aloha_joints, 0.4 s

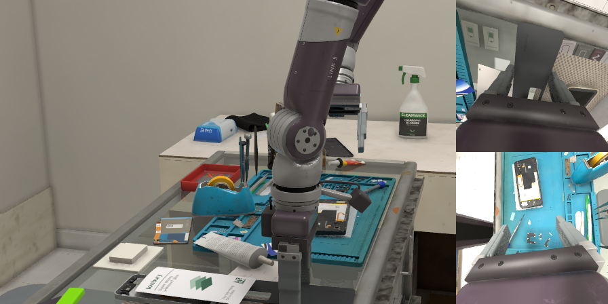R joints -6 18 80 51 54 47 45, 414 -14 101, -8 59 -80, 99 14 0, 94. L joints 40 51 31 80 -1 17 -36, 373 451 13, 1 1 -100, -7 100 1, 72. Torso joints 924. Base. Camera 121 1414 486, 33 -91 -26, -94 -33 -3
[0.696, 0.890, 0.548, 1.388, -0.009, 0.296, -0.620, 0.76, -0.111, 0.310, 1.388, 0.896, 0.950, 0.826, 0.780, 1.00, 0.924, 0.000, 0.000, 0.000]

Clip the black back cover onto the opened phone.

[0.696, 0.881, 0.549, 1.395, -0.010, 0.298, -0.618, 0.70, -0.111, 0.309, 1.388, 0.897, 0.950, 0.826, 0.779, 1.00, 0.924, 0.000, 0.000, 0.000]
